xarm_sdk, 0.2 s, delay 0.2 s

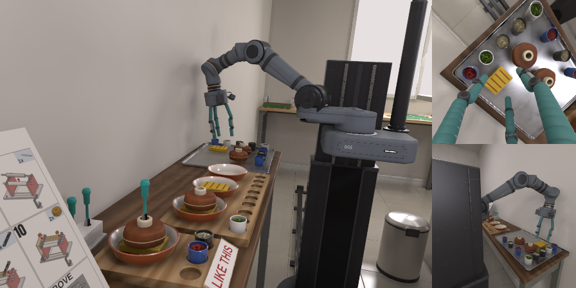R -92 -527 78, 0 21 -98, -2 98 21, 78. Base. Camera 1304 -192 359, -94 -24 -22, -26 96 5
arm.set_servo_cartesian([-92.4, -526.8, 78.0, 167.7, 0.0, -178.6])
arm.set_gripper_position(516)
base.move(0.0, 0.0, 0.0)

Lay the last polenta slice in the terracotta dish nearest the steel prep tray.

arm.set_servo_cartesian([-91.7, -525.9, 64.3, 167.9, -0.2, -178.6])
arm.set_gripper_position(469)
